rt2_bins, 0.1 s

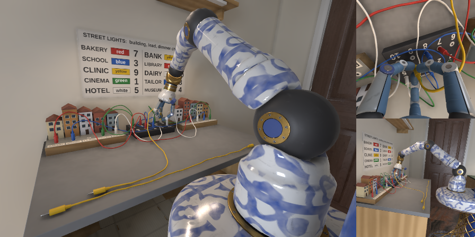R 661 -101 72, 16 22 -96, 68 68 27, 8, tips 0 -11 142, 11 4 132, -13 5 132. Base. Camera -41 297 279, 79 -57 -25, -57 -82 4

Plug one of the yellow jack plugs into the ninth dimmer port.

0 127 128 127 128 128 128 255 128 128 128 128 128 128 128 128 128 128 128 128
